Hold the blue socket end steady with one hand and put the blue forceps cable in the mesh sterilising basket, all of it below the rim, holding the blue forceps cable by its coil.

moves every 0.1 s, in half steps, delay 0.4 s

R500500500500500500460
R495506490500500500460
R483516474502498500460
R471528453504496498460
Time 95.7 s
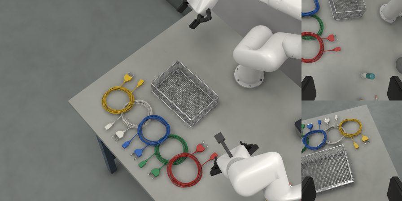C562 R519894543435563459455511589089e631852490 L550887404496577563586471542089e658828378

R461538436504494498460
R453544425504494500468e512502517
R451550417504494500500e507492525
R451550417504494500500e498480536
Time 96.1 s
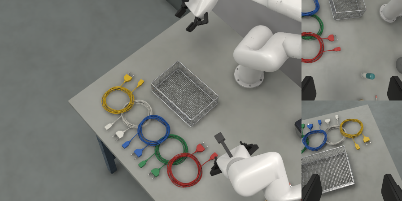C562 R516896540435564459454510588072e632852490 L550887404496577563586471542089e658828378

R449550417506492499500e485464544
R449548417506492499500e467454546
R448548415504494500500e448448544
R451548417504494500500
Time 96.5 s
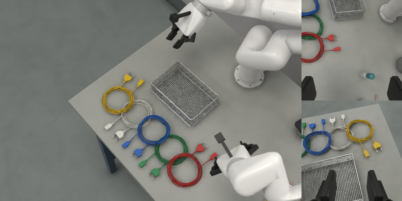C562 R506905523439567457450509586037e634851494 L550887404496577563586471542089e658828378

R450550415506494499500
R448550413506494499500
R448550413506494499500
R448550415504492500500
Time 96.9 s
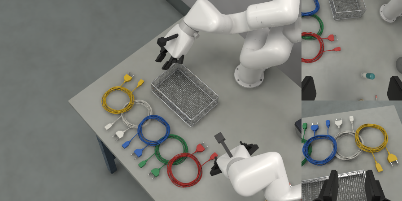C562 R495916506442569456445506583036e627842504 L550887404496577563586471542089e658828378

R448550413504492500500
R448550413506494499500
R448546415506494499500
R446546415504494498500
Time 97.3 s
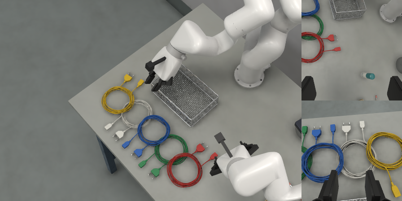C562 R484926488445572456441504580036e605831511 L550887404496577563586471542089e658828378

R449546417504494498500
R453548421506494497500
R456546426506494497500
R464534444504496500500
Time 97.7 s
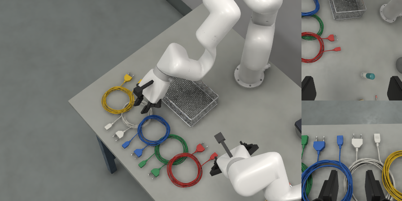C562 R473937470449574456436502577036e575829517 L550887404496577563586471542089e658828378

R471522459502496500500
R485512475
hold
R498498496
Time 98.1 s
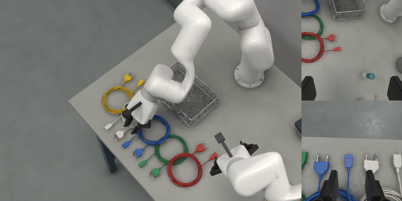C562 R463947453452576456433501574036e550838515 L550887404496577563586471542089e658828378

R498498502
hold
R496510496
R487526491
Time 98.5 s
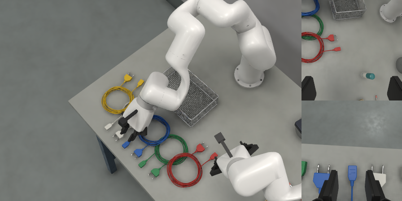C562 R460950449453577456432500573036e545843511 L550887404496577563586471542089e658828378

R484542486
R482542484
R487538487
R491532495
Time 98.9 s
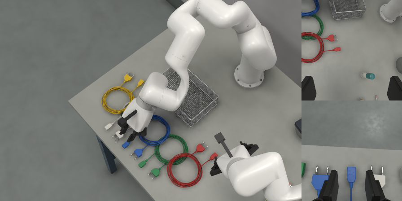C562 R459952448453577456432500573036e544844509 L550887404496577563586471542089e658828378

R496524498e492512485
R500522498e494510487
R500516500e497508490
R502508500e499504494
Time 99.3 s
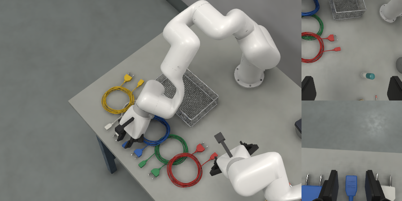C562 R456960446453577456432500573036e541848503 L550887404496577563586471542089e658828378

Re500500498
hold
hold
hold
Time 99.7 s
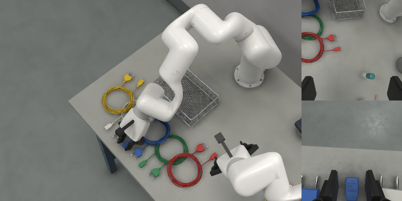C562 R456964445453577456432500573036e540850500 L550887404496577563586471542089e658828378

R500500500500500500464 L500500500500500500460
L500500500500500500460
L500500500500500500460
hold
L500500500500500500460
L500500500500500500462
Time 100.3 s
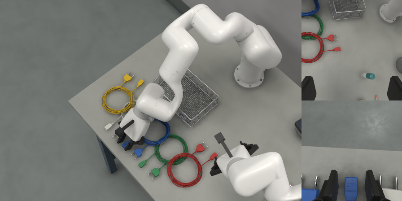C562 R456964445453577456432500573036e540850500 L550887404496577563586471542089e658828378

hold
hold
hold
hold
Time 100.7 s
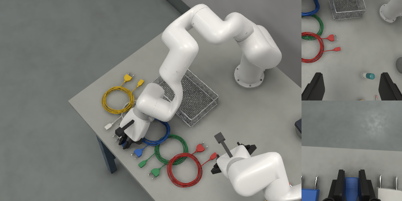C562 R456964445453576456432500573017e540850500 L550887404496577563586471542066e658828378

hold
Re507498489
Re514496480
R500502500e519496474
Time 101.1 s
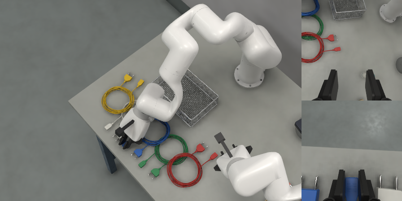C562 R456964445453576456432500573017e540850500 L550887404496577563586471542037e658828378

R500496502e521494476
R500476502e523486489
R498456502e521478512
R499440506e518472532
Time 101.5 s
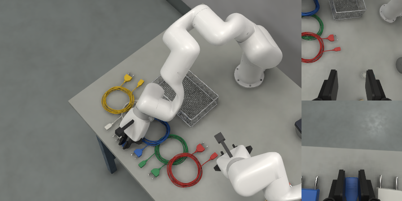C562 R456964445453576456432500573017e541850499 L550887404496577563586471542037e658828378

R505448524502496498500e519470542
R503454544502490500500
R505468568504486498500 L496502502500498500500
R509478580502484498500 L483512512498492502500
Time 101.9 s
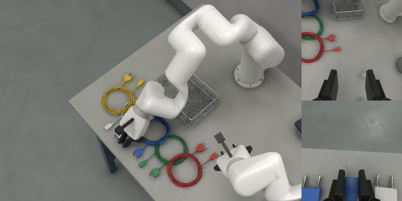C562 R456959445453576456432500573017e546847497 L550887404496577563586471542037e658828378

R509478583502482498500 L469526526496486504500
R511484583504482496500 L454538539495478507500
R509480583502482496500 L443546545493470509500
R509480582502482498500 L437550549491468511500
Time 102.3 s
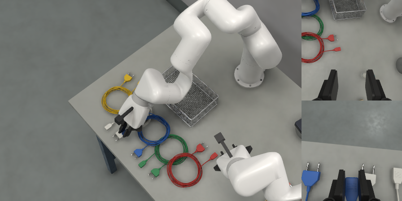C562 R457950454456578455428499569017e551840506 L550887404495577563586471542037e658828378

R509482583504484498500 L433552552491466513500
R509482580504484498500 L431554552491466513500
R508484574502486496500 L433552552491466511500
R506488558502488496500 L433552552491464511500
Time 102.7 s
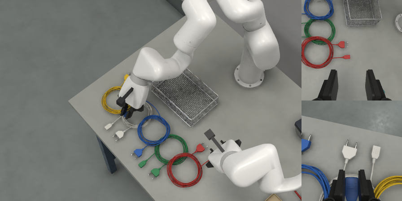C562 R459945474465580451418499558017e559834515 L539896412481579558578477558037e655829379

R502488536502492498500 L431552554491464513500
R500494516 L431552550491466513500
L433552552493466513500
L431550552494466515500
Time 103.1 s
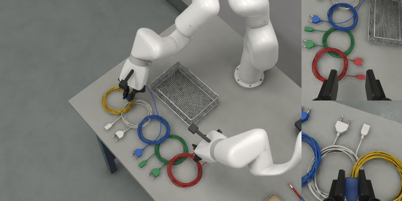C562 R461942489471581450413499550017e563832519 L526906421464581547565485574037e648830381

L435554551493470513500
L442556541493478509500
L451558528495488507500
L452562517498494504500
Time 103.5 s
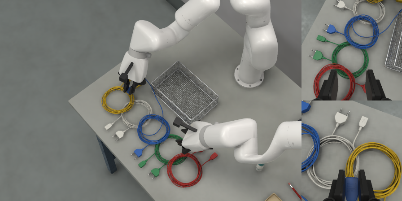C562 R462940494473582449411500547017e563832520 L511917432448580532545494589037e635836387

L455566515
L459564513500498500500
L463560512
L469546507
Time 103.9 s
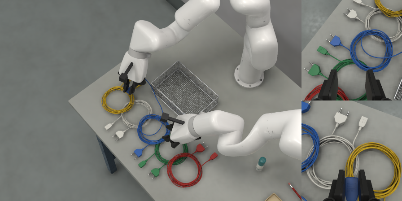C562 R462940494473582449412500547017e563832520 L499929440440578520531500595037e624846400

L478534504500500500500
L488516503
hold
L500500500
